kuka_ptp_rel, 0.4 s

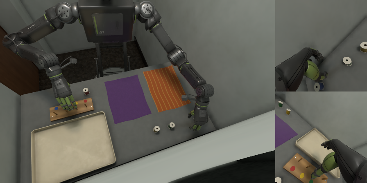R joints 41 66 -40 128 -128 67 -143, 457 -232 954, 14 5 -99, 94 31 15, 96, tips 15 -12 123, 21 106 124, 4 106 125, -13 107 122, -28 104 102. L joints 55 34 -16 56 41 -72 -10, 652 420 899, -1 0 -100, -100 4 1, 47, tips 15 -16 124, 24 -78 125, 6 -78 125, -10 -40 66, -21 -39 59. Torso joints 401. Base. Camera 814 10 1703, -43 14 -89, 14 99 9

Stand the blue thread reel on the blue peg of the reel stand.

L: PTP_REL {A1 -2.19, A2 2.97, A3 1.40, A4 1.75, A5 -7.21, A6 0.17, A7 13.04}
L: GRIP(46.5)
